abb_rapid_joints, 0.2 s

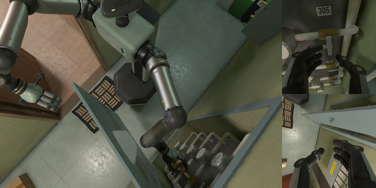R joints 135 14 -114 68 -49 67 62, 579 45 1451, -10 59 -80, -34 74 58, 24, tips 0 -22 144, 23 20 146, 0 20 146, -23 20 146. L joints -49 130 -3 102 -75 -44 -51, 412 758 1152, 10 95 -30, 98 -14 -14, 36, tips 0 27 145, 23 -26 147, 0 -26 147, -23 -26 147. Torso joints 868. Camera 409 425 2250, -16 -13 -98, -65 76 1
T_ROB_R: MoveAbsJ [134.9,14.4,-114.2,67.9,-49.0,67.4,61.9], vmax, fine, tool0;
T_ROB_R: g_MoveTo 23.7;
T_ROB_R: Set_thumb [0.0,-21.6,144.4];
T_ROB_R: Set_index [23.0,19.8,146.3];
T_ROB_R: Set_middle [0.0,19.8,146.3];
T_ROB_R: Set_ring [-23.0,19.8,146.3];
T_ROB_L: MoveAbsJ [-48.6,130.4,-3.0,102.5,-75.4,-44.0,-50.6], vmax, fine, tool0;
T_ROB_L: g_MoveTo 35.9;
T_ROB_L: Set_thumb [0.0,27.4,144.8];
T_ROB_L: Set_index [23.0,-25.5,146.6];
T_ROB_L: Set_middle [0.0,-26.1,146.6];
T_ROB_L: Set_ring [-23.0,-25.7,146.5];
Set_torso [867.9];

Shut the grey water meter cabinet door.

T_ROB_R: MoveAbsJ [134.8,14.4,-114.1,68.0,-49.0,67.2,62.0], vmax, fine, tool0;
T_ROB_R: g_MoveTo 24.1;
T_ROB_R: Set_thumb [0.0,-22.0,144.5];
T_ROB_R: Set_index [23.0,20.1,146.4];
T_ROB_R: Set_middle [0.0,20.1,146.4];
T_ROB_R: Set_ring [-23.0,20.1,146.4];
T_ROB_L: MoveAbsJ [-45.8,132.8,-5.6,106.9,-73.9,-42.5,-48.3], vmax, fine, tool0;
T_ROB_L: g_MoveTo 36.4;
T_ROB_L: Set_thumb [0.0,27.8,144.9];
T_ROB_L: Set_index [23.0,-25.8,146.6];
T_ROB_L: Set_middle [0.0,-26.4,146.5];
T_ROB_L: Set_ring [-23.0,-25.9,146.5];
Set_torso [869.0];
